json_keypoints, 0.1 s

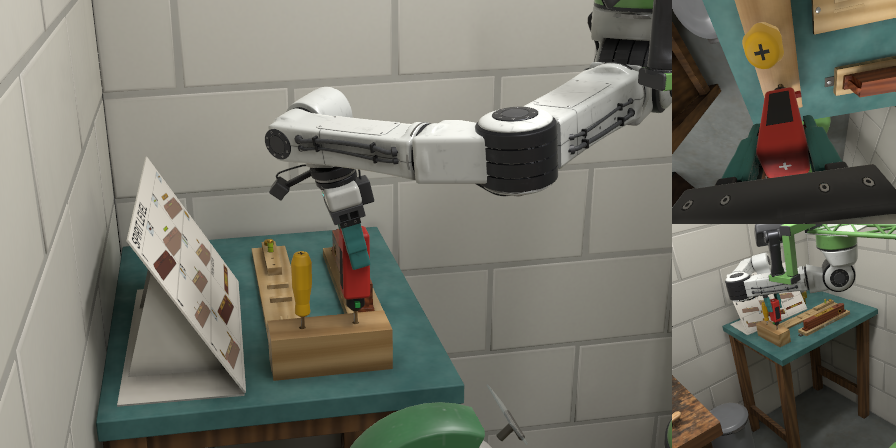R 752 -97 990, -22 4 -97, -21 -98 1, 46. Base. Camera 1261 1165 1549, -33 -88 -35, -93 36 -3
{"arm": {"points": [778.6, -102.4, 1106.5, 759.2, -65.0, 989.4, 745.1, -129.7, 989.7]}, "base": [0.0, 0.0, 0.000]}

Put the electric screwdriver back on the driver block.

{"arm": {"points": [778.7, -102.2, 1106.8, 757.6, -72.8, 989.7, 747.0, -121.6, 990.0]}, "base": [0.2, 0.1, 0.000]}
